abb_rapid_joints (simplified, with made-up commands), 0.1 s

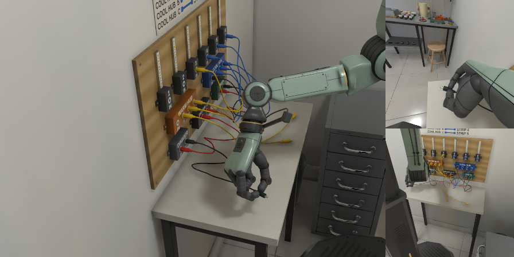R joints -48 0 84 36 -71 -35, 232 384 65, -40 -6 -91, 11 99 -11, 0, tips 23 44 128, 25 68 130, 8 54 75, -14 52 67. Torso joints 801. Base. Camera -223 1052 780, 61 -59 -53, -72 -69 -6
MoveAbsJ [-47.6,-0.4,83.7,36.1,-70.9,-35.1], v10, fine, tool0;
g_MoveTo 0.0;
Set_thumb [22.7,43.8,127.9];
Set_index [25.3,68.3,130.3];
Set_middle [8.1,54.3,75.4];
Set_ring [-13.5,52.1,67.2];
Set_torso [801.0];
Set_base [0.0,0.0,0.0];

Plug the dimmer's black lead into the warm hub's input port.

MoveAbsJ [-50.2,-2.3,90.6,26.7,-70.9,-16.7], v400, fine, tool0;
Set_thumb [24.7,57.8,120.9];
Set_index [27.4,54.9,122.3];
Set_middle [8.1,53.9,75.6];
Set_ring [-13.5,52.2,67.2];
Set_base [0.1,0.0,0.0];
